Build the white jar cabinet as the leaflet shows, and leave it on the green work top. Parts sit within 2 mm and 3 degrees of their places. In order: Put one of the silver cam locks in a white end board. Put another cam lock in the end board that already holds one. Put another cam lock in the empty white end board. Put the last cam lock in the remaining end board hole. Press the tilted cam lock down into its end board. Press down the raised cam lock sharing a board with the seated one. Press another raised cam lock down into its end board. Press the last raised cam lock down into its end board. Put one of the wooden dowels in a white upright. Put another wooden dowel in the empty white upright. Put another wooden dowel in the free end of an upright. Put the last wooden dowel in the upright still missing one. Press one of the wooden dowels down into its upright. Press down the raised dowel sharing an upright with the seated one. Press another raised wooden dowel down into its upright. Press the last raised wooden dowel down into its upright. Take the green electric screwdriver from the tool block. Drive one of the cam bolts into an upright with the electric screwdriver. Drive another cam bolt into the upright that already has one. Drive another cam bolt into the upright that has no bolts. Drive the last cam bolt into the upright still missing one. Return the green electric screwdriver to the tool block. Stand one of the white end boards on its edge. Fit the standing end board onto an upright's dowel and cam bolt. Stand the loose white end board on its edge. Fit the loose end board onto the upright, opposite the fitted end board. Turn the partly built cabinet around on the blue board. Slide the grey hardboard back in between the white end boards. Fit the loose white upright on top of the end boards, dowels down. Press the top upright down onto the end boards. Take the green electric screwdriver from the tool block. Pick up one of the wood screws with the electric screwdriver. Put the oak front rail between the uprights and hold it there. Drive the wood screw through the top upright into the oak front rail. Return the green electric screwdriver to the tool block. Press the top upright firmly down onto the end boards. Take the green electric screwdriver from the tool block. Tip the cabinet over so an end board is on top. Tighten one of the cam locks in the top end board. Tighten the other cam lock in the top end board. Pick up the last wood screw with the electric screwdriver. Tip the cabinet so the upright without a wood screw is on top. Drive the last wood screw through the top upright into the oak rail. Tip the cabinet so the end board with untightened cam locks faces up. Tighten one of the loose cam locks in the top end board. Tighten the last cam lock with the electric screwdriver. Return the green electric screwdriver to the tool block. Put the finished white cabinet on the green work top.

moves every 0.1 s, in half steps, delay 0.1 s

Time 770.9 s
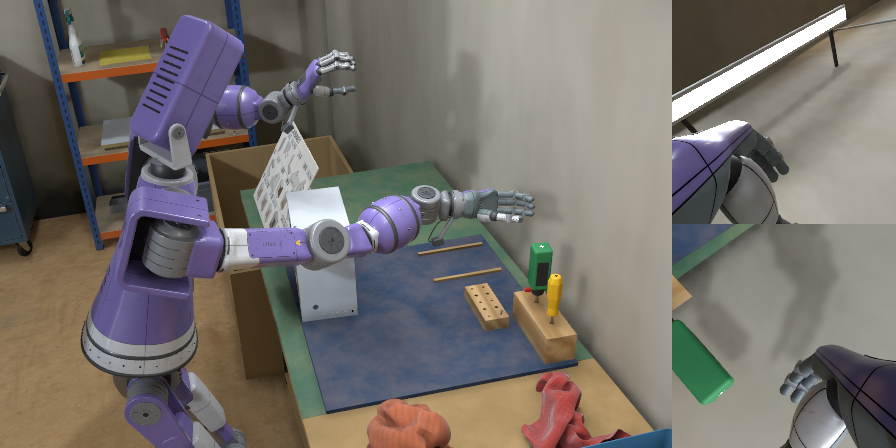C529 R594710629586496450550522584064t515507625i521587626m504586626r488587621e482699588 L501650705600505503494593536054t515488624i521419625m504419625r487418622e379674725

Re500502500 Le500512500
hold
hold
Le498508499
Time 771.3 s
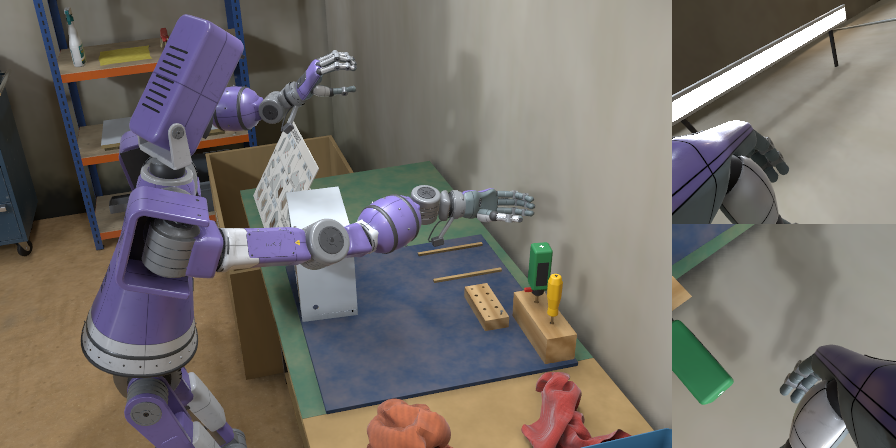C529 R594711629586496450550522584064t515507625i521587626m504586626r488587621e482699588 L501651705600505503494593536054t515488624i521419625m504419625r487418622e379676725

Re502498501
Re499494504 Le503514500
hold
Le503520497
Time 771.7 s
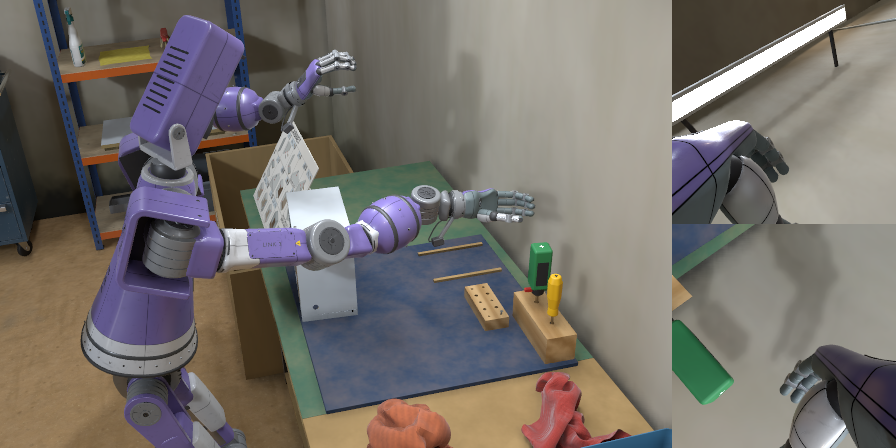C529 R594709629586496450550521584064t515507625i521587626m504586626r488587621e482699588 L501650705600505503494593536054t515488624i521419625m504419625r487418622e379677725

hold
hold
hold
R500500500
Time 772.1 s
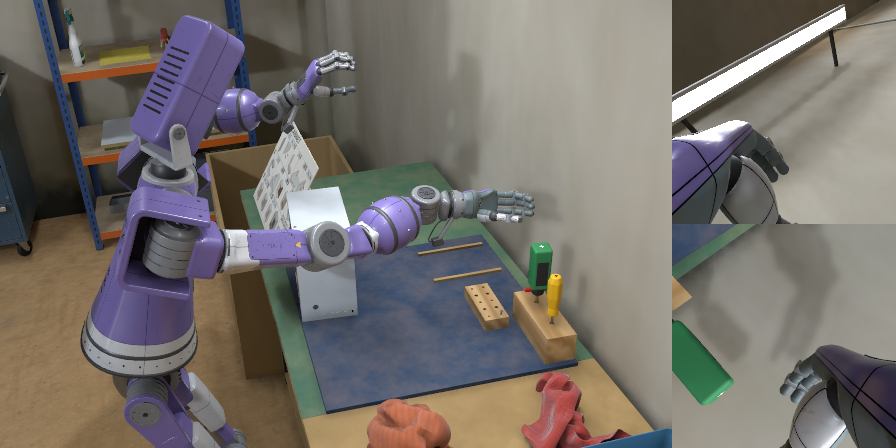C529 R594711629586496450550522584064t515507625i521586626m504586626r488587621e482700588 L501651705600505503494593536054t515488624i521419625m504419625r487418622e380680725

hold
hold
hold
Re505492494
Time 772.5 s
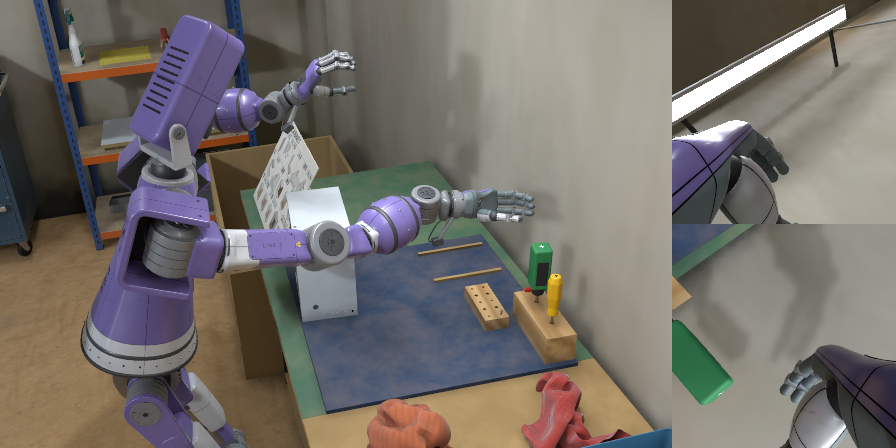C529 R594711629586496450550522584064t515507625i521587626m504586626r488587621e482700588 L501651705600505503494593536054t515488624i521419625m504419625r487418622e380680725

hold
Re512484489
hold
Re511480491
